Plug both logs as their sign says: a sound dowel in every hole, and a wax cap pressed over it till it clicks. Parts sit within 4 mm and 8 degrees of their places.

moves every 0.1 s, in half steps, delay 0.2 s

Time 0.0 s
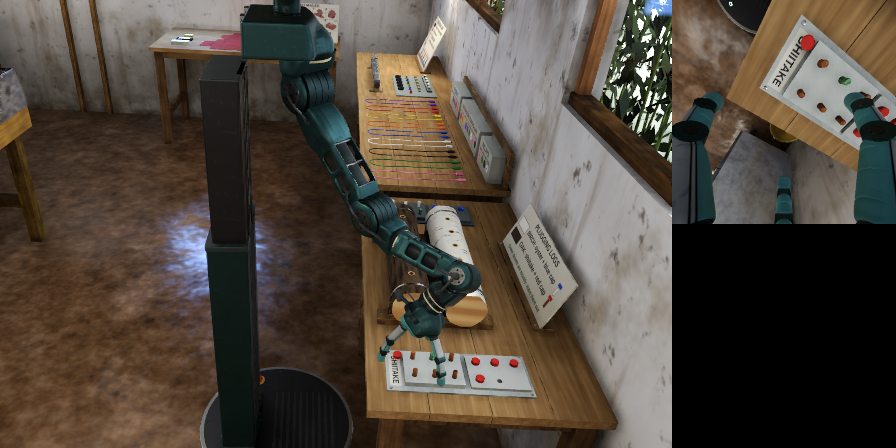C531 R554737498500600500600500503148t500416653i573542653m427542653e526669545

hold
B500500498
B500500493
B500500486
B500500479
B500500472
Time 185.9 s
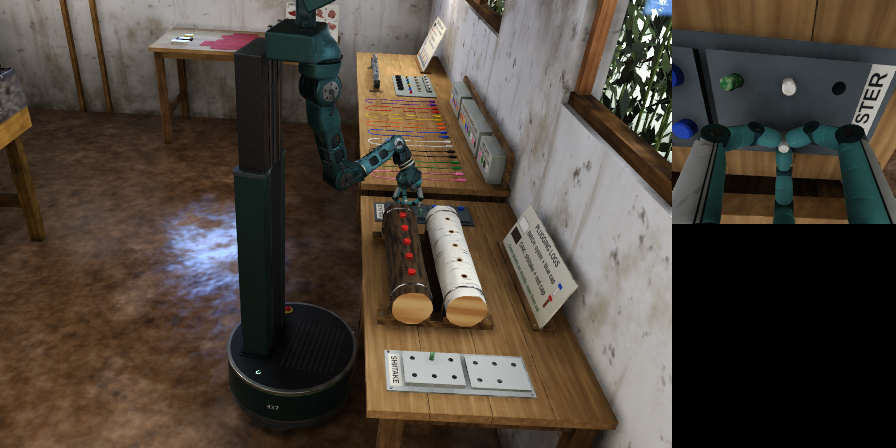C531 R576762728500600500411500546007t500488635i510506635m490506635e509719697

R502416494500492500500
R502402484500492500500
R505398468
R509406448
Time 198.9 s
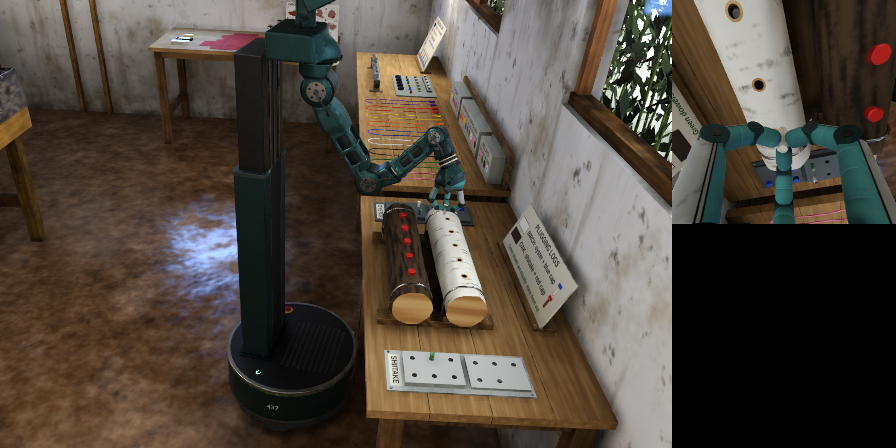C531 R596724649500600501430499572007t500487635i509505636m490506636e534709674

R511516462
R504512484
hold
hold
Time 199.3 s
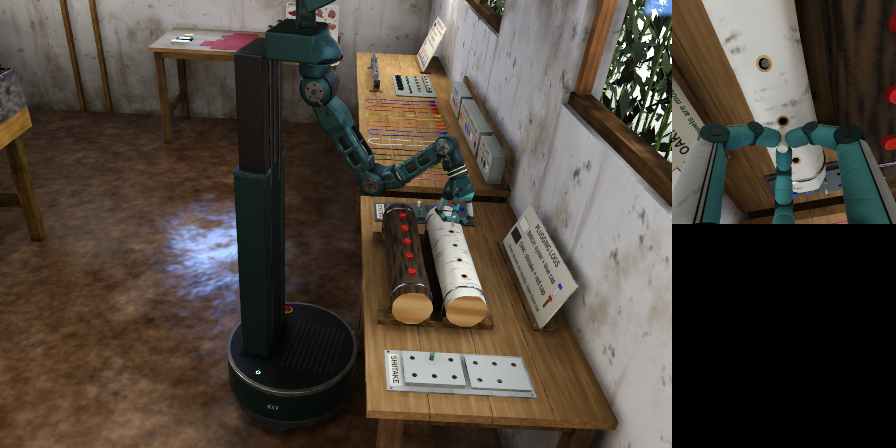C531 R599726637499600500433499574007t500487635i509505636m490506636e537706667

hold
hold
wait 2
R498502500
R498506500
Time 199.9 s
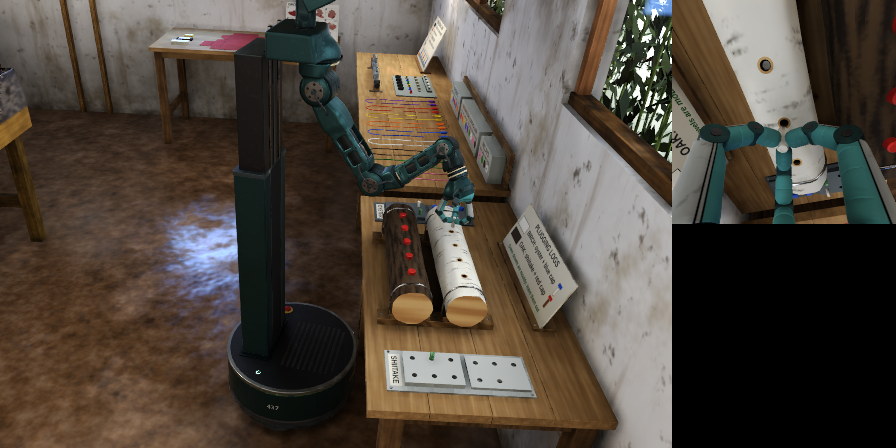C531 R599726637500600500433500574007t500487635i509505636m490506636e536707667

R498510502
R500512502
R500512502
R500510500
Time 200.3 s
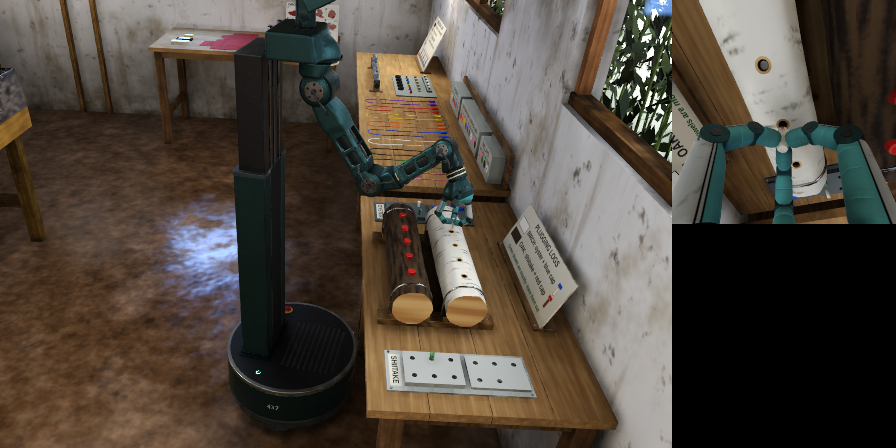C531 R599728637500600500433500574007t500487635i509505636m490506636e536707667

R500510500
R500512500
R498512500
R498512500
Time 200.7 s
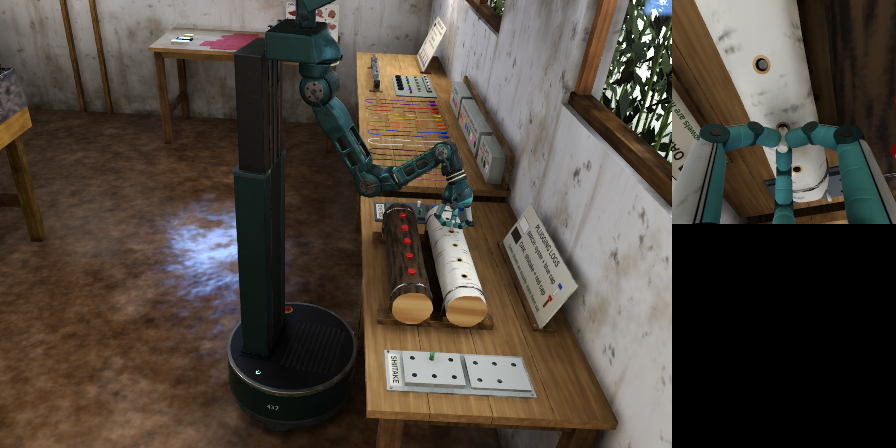C531 R599730637500600500433500574007t500487635i509505636m490506636e535708668

R500512500
R500512500
R500510500
R500510500
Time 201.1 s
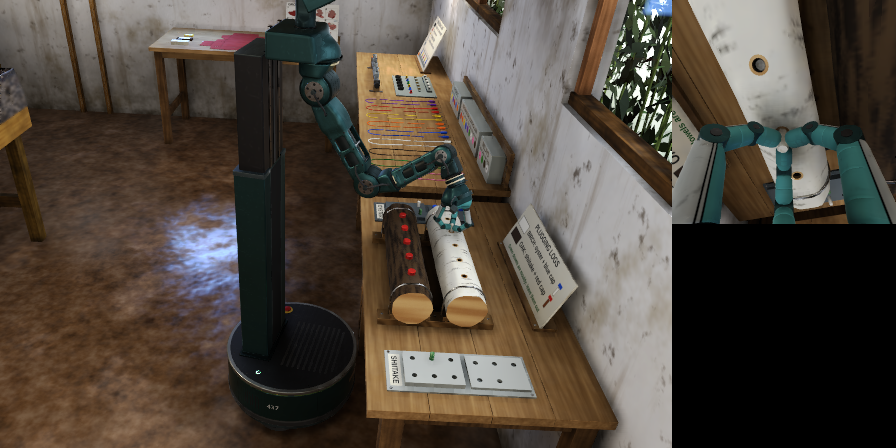C531 R599733637500600500433500574007t500487635i509505636m490506636e533709668

R500508500
hold
hold
Rt500504498i493495494m507495494
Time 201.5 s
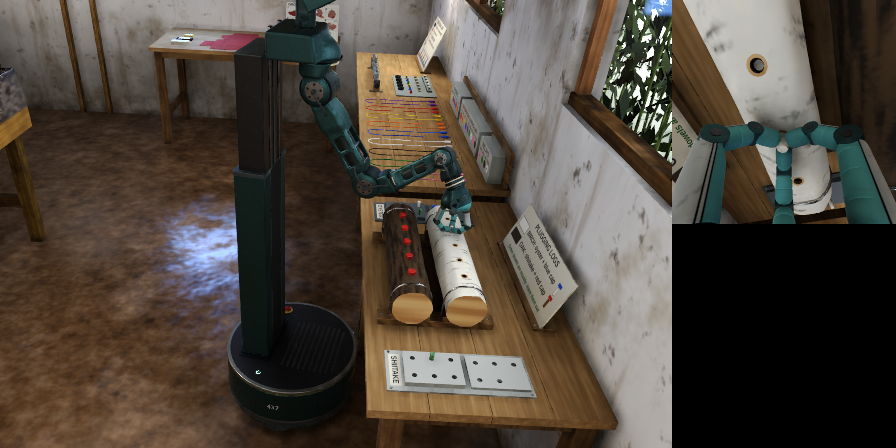C531 R599735637500600500432500574007t500487635i509505636m490506636e533709669

Rt500502500i497498498m503498498
Rt500499500i500500501m500500501
Ri501501500m499501500
Rt500498499i501501499m499501499
Rt500498499i502501499m498501499
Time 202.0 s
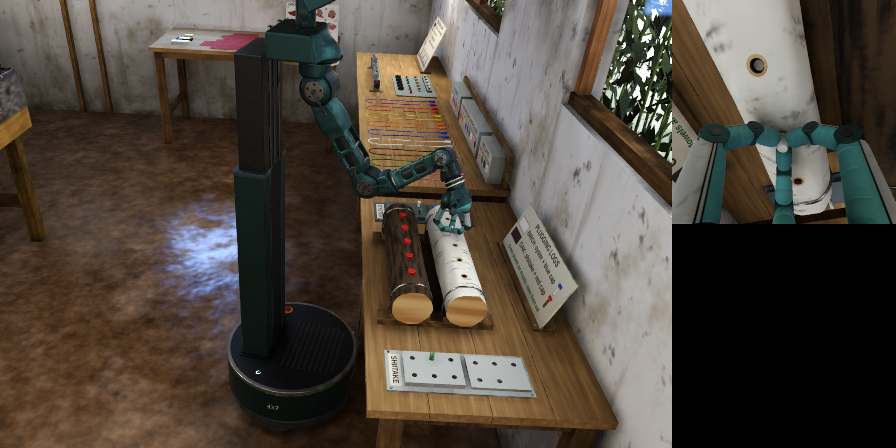C531 R599735637500600500433500574008t500487636i510506637m489506637e533709669

Rt500496500i503502500m497502500
Rt500493500i507504500m494503500
Rt500495501
hold
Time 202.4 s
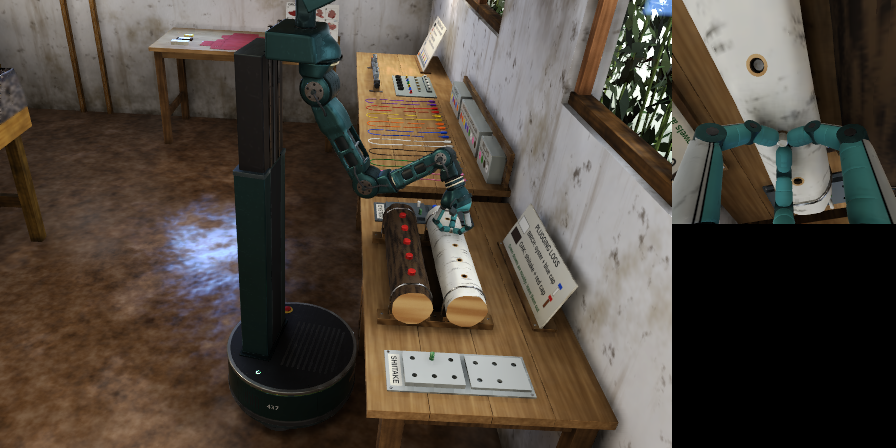C531 R599735637500600500432500574014t500484635i512507636m487508636e533709669

hold
R500488500
R500474502
R497470520500496500500
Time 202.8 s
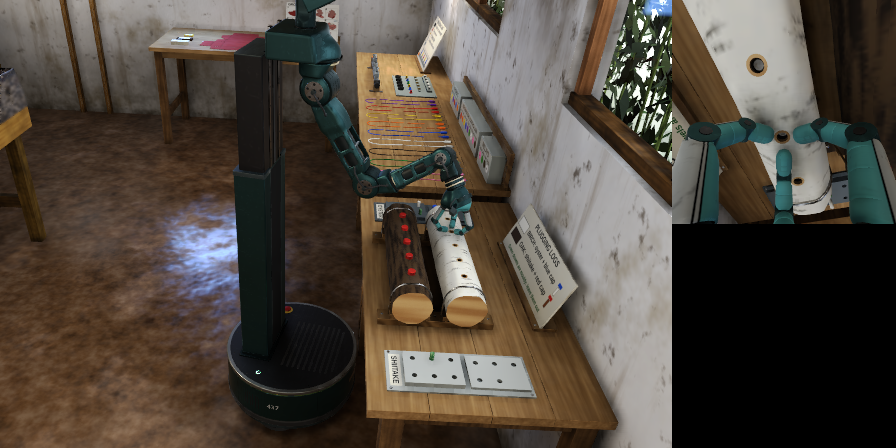C531 R599735637500600500432500574025t500479636i518510636m482510636e533709669

R497474546500490500500
R492484572500484500500
R490492592500478500500
R489498602500476500500
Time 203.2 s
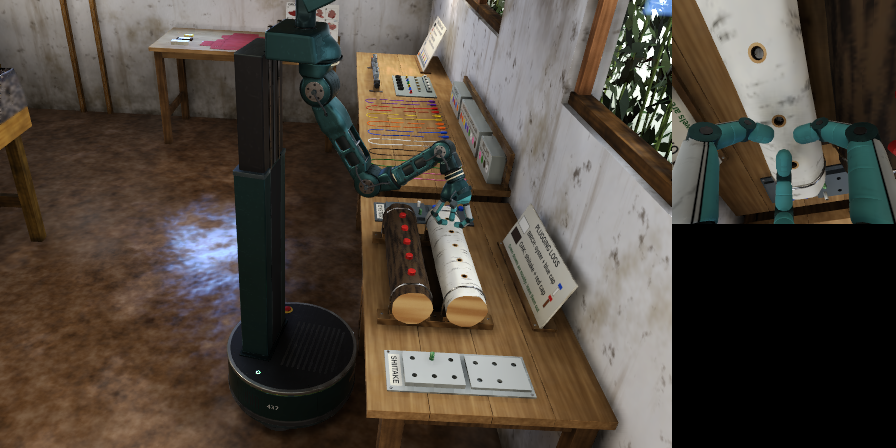C531 R599730642500600500430500572025t500479636i518510636m482510636e534709670

R489500604502474500500
R487502604502474500500
R489500604500472500500
R489500604500472502500
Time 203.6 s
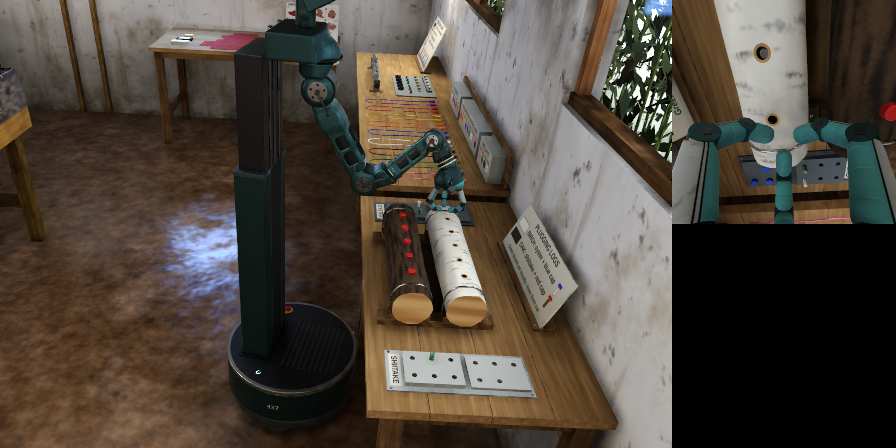C531 R596729663500600500419500558025t500479636i518510636m482510636e530712678

R489500604502472502500
R489502604502472500500
R489504604502470500500
R489510602502470500500
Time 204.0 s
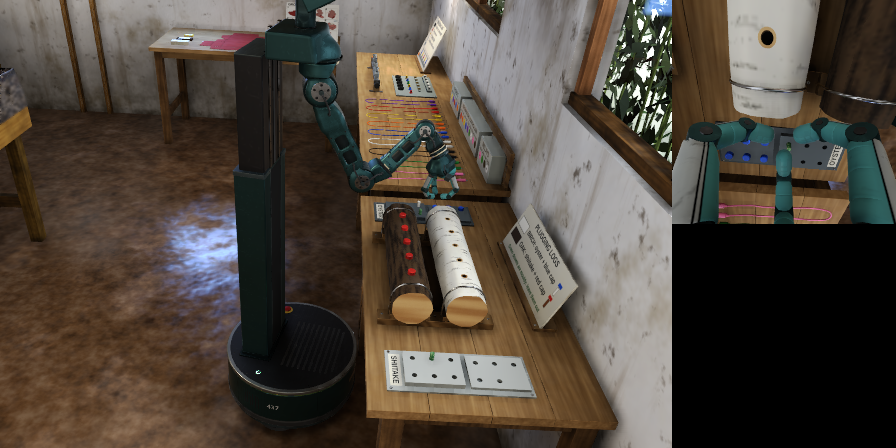C531 R593729685500600499408500540025t500479636i518510636m482510636e527713687

R489518602502472500500
R490532596502474500500
R490546590500476500500
R492564576500480500500
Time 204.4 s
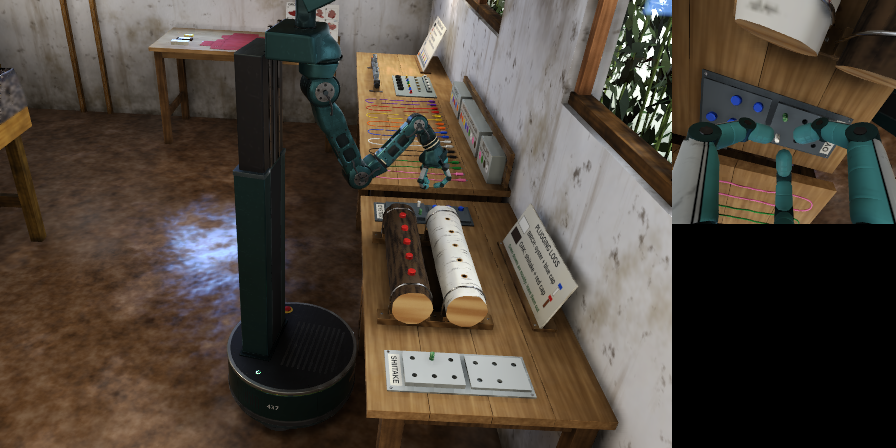C531 R591731707500600500402500519025t500479636i518510636m482510636e524714694

R492578562502484500500
R495582540502488500500
R497580522
R500564510
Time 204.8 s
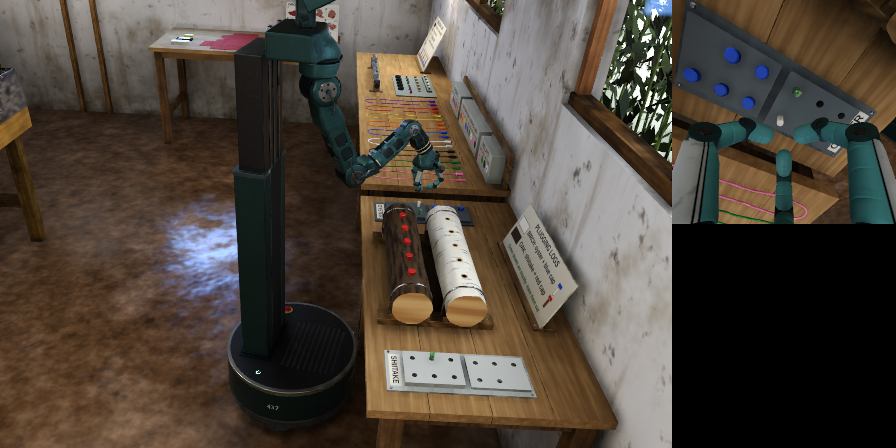C531 R588744724500600499400500504025t500479636i518510636m482510636e519716698

R500546502502500498500
R500534498
R500528498
R500518500500500500500
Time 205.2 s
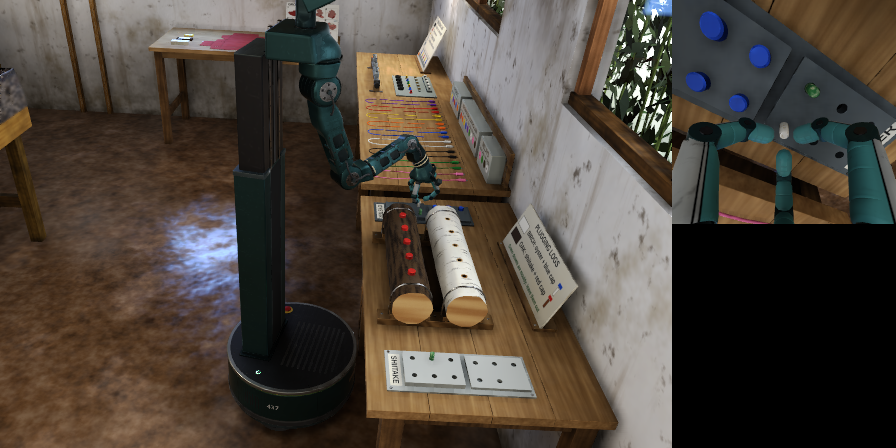C531 R588758727500600500400500501025t500479636i518510636m482510636e515717696

hold
R500500500
hold
hold
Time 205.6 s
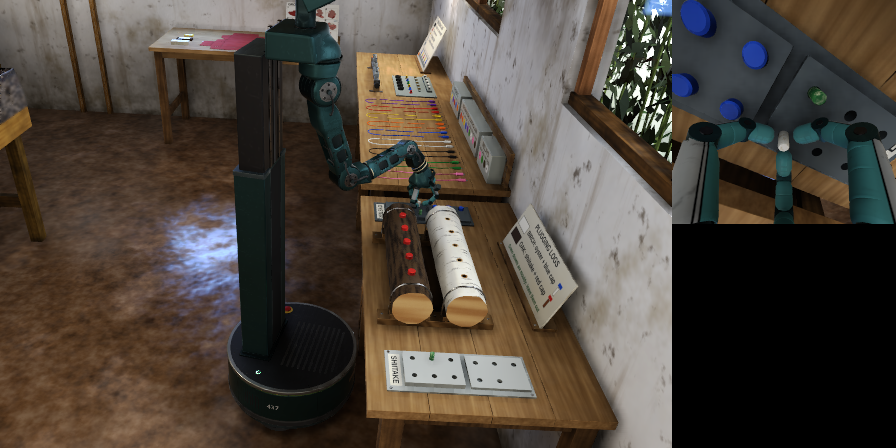C531 R588762727500600500400500501025t500479636i518510636m482510636e514717696

Rt500504500i497498500m503498500
Rt500505500i496498500m504498500
Rt500505500m504498500
Rt500504500i496498500m504498500
Rt500504500i496498500m504498500
Rt500504500i496498500m504498500
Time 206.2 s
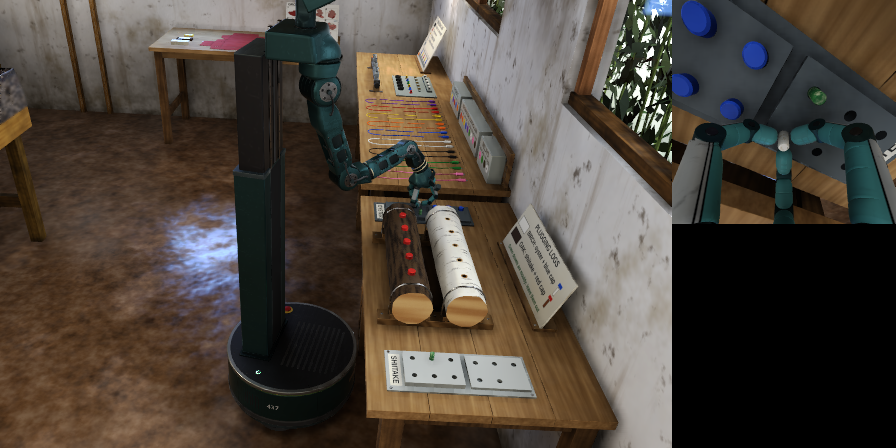C531 R588762727500600500400500501017t500483636i515509636m485509636e514717696

Rt500504500i496498500m504498500
Rt500499500i499500500m501500500
Rt500501498i497498497m503498497
Rt500504496i494496494m506496494
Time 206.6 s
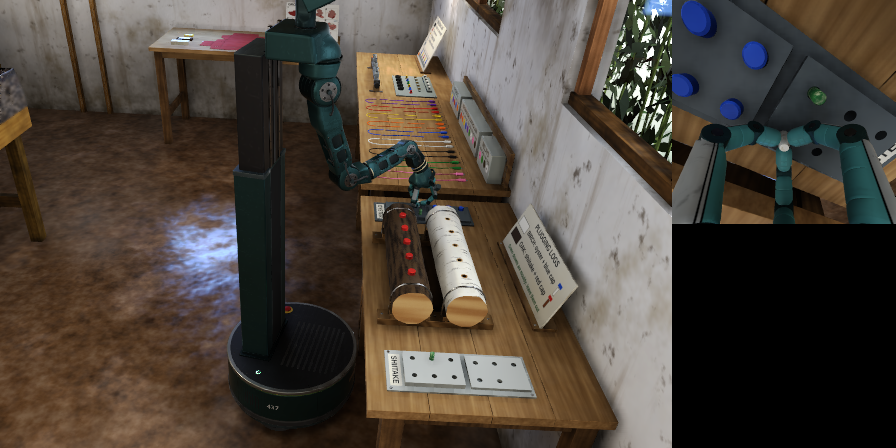C531 R588762727500600500400500501009t500487637i511507637m489507637e514717696

R500496500t500506496i492495494m508495494
R500478500i493496495m507496495
R500452500
R502426496
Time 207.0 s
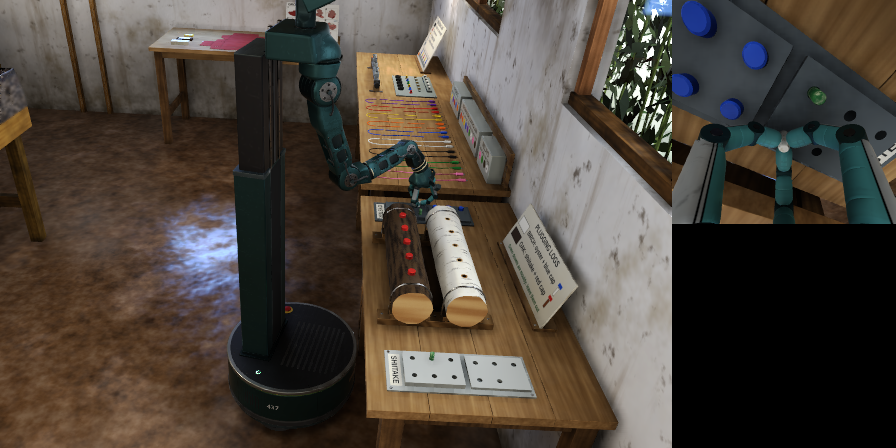C531 R588762727500600500400500501008t500488635i510506635m490506635e514717696

R502410490500502500500
R505404478500506500500
R505406462500510502500
R509416442500516502500
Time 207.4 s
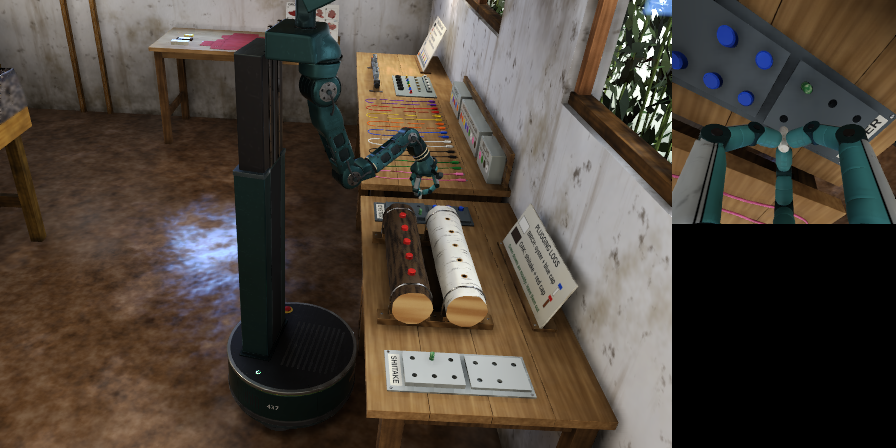C531 R588747726501600500400501502007t500488635i510506635m490506635e517716697

R512430426500520502500
R514448412498524500500
R514464404498526500500
R515478398500528500500
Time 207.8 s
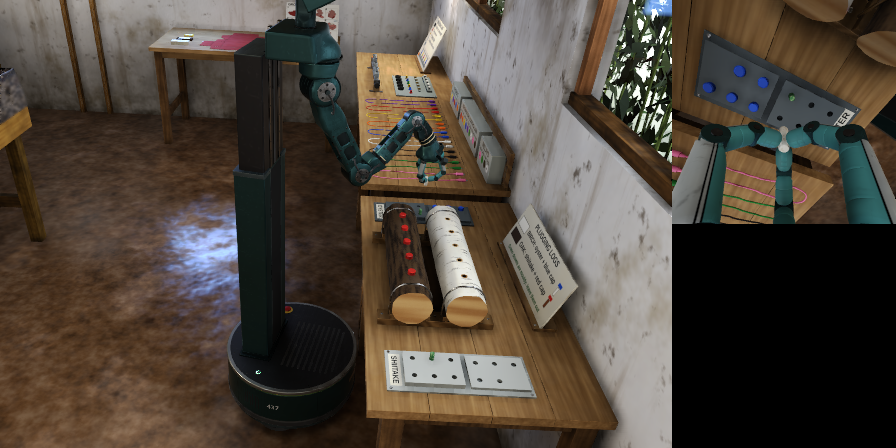C531 R590729715500600501401500512007t500488635i510506635m490506635e525713697

R517488396500528500500
R517494396498528502500
R517498396498528502500
R517500396498528500500
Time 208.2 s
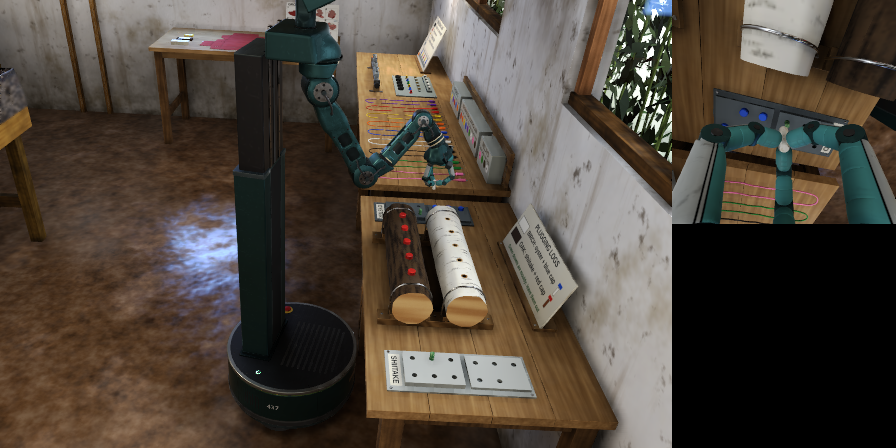C531 R594724694500600501405500532007t500488635i510506635m490506635e530712690

R517502398498528500500
R515504402500526500500
R512508414500522498500
R510514438498516498500
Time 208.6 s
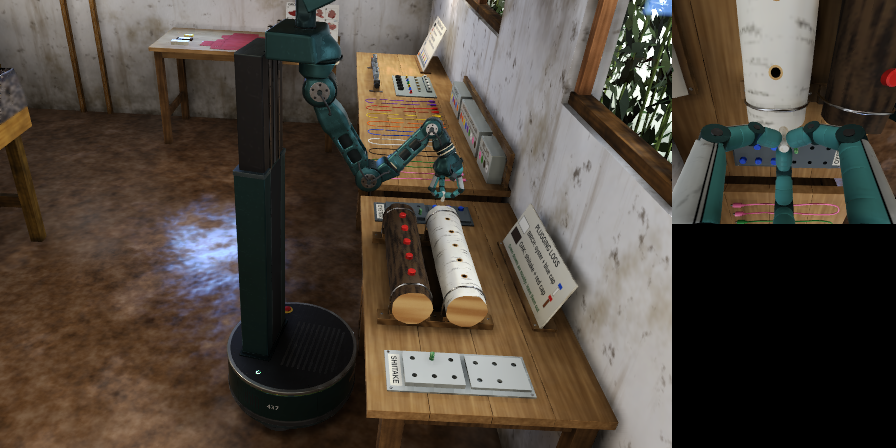C531 R598724671499600500414499551007t500488635i510506635m490506635e534710681

R505516466498508500500
R502510486
hold
hold
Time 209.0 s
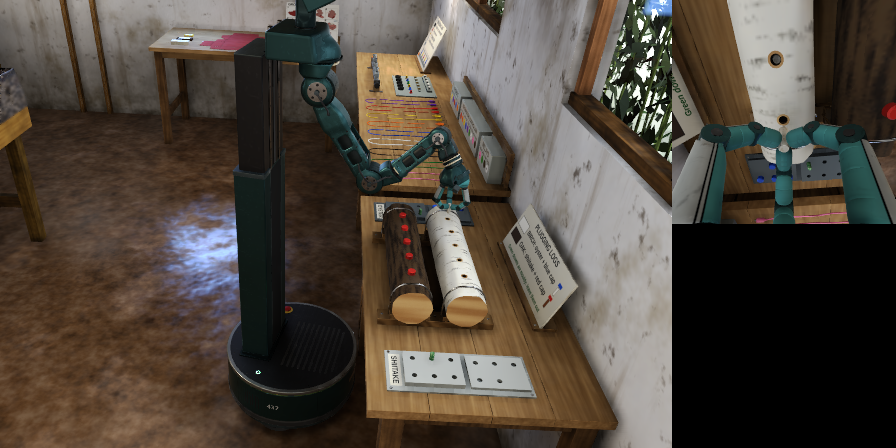C531 R600726657500600501421499561007t500488635i510506635m490506635e535709676

hold
hold
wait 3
R500506502
R500510502
